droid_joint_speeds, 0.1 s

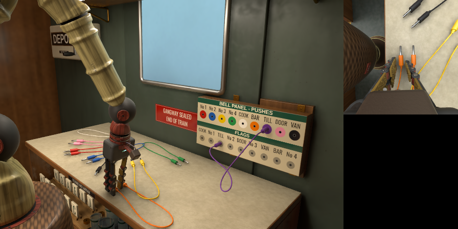R joints -8 -10 44 120 23 30 -125, 345 102 24, -7 19 -98, 92 39 1, 28. Torso joints 190. Base. Camera 156 -710 486, 43 87 -25, 90 -44 1

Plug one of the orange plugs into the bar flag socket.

[-0.01, 0.01, -0.02, 0.01, -0.04, 0.01, 0.04, 1.00, -0.001, 0.000, 0.000, 0.00]
